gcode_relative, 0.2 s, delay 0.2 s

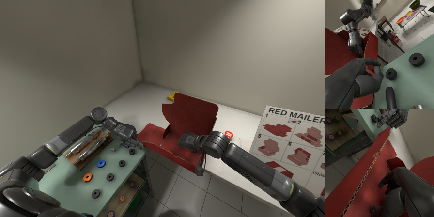R 451 57 838, 35 -5 -93, 16 99 0, 29, tips 15 16 124, 15 77 125, 6 43 74, -10 40 66, -22 39 59. L 371 325 835, 13 -24 -96, -2 97 -25, 0, tips 32 -78 94, 29 -110 121, 6 -40 64, -10 -37 59, -22 -37 54. Base. Head 22 38. Camera 90 33 1391, 71 30 -64, 38 -93 -1

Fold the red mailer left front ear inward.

T1 G91 G1 X0.0 Y0.0 Z0.0 A0.0 B0.0 C0.0 S14.6
T2 G91 G1 X25.0 Y-7.9 Z-0.5 A1.8 B1.6 C0.9 S0.0
